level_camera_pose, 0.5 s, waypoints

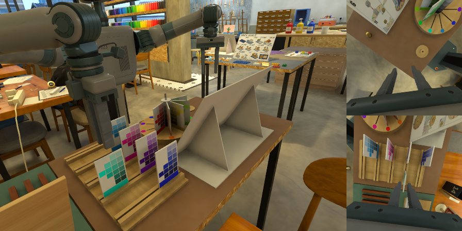R -180 253 412, 0 100 1, 71 0 -70, 21. L 172 241 1018, 0 100 0, -100 0 0, 52. Base. Camera 431, -2 43 90, 100 6 0
R455563353500600501571500430021 L543560505500600500400500500052 B500500500

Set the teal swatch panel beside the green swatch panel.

R455576352500600500571500430021
